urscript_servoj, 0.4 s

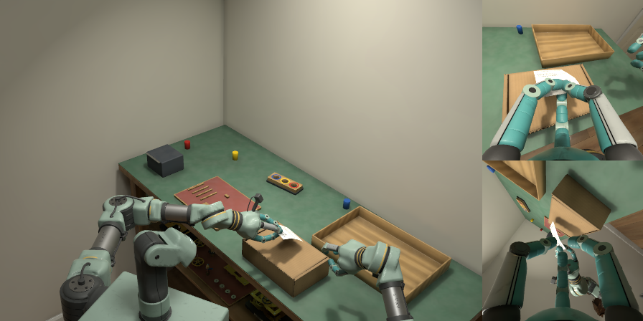R joints 54 56 -27 105 -112 85 39, 561 -257 982, 50 64 -58, -84 52 -15, 21, tips 0 -19 146, 16 9 146, -16 9 146. L joints 86 27 -85 104 -146 48 -16, 617 -67 965, 59 -67 -45, -37 -72 58, 0, tips 0 4 146, 7 -3 146, -6 -5 147. Torso joints 252. Base. Camera -615 -467 2016, 78 34 -52, 41 -91 2
servoj([0.9418, 0.9835, -0.4780, 1.8320, -1.9577, 1.4858, 0.6740]) # right
rq_move(217) # right
set_thumb([0.000, -0.019, 0.146]) # right
set_index([0.016, 0.009, 0.146]) # right
set_middle([-0.016, 0.009, 0.146]) # right
servoj([1.5042, 0.4677, -1.4883, 1.8099, -2.5434, 0.8307, -0.2723]) # left
rq_move(255) # left
set_thumb([0.000, 0.004, 0.146]) # left
set_index([0.007, -0.003, 0.146]) # left
set_middle([-0.006, -0.005, 0.147]) # left
set_torso([0.252])
set_base([0.000, 0.000, 0.0000])

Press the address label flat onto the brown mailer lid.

servoj([1.1902, 0.7633, -0.7653, 1.6352, -2.1811, 1.6227, 0.6910]) # right
rq_move(255) # right
set_thumb([0.000, -0.007, 0.143]) # right
set_index([0.003, 0.002, 0.141]) # right
set_middle([-0.004, 0.002, 0.141]) # right
servoj([1.4313, 0.4623, -1.4503, 1.8001, -2.5905, 0.8121, -0.2103]) # left
rq_move(208) # left
set_thumb([0.000, -0.017, 0.132]) # left
set_index([-0.019, 0.011, 0.125]) # left
set_middle([0.020, 0.013, 0.125]) # left
